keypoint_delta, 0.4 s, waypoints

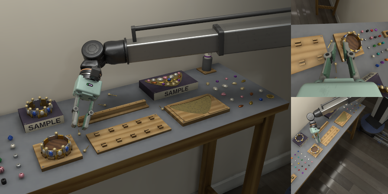R -183 521 761, -10 55 -83, -91 -39 -15, 18. Base. Camera 1447, 0 50 87, 100 0 0

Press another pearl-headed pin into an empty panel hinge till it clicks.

R518471547509576597527576560 B500500500
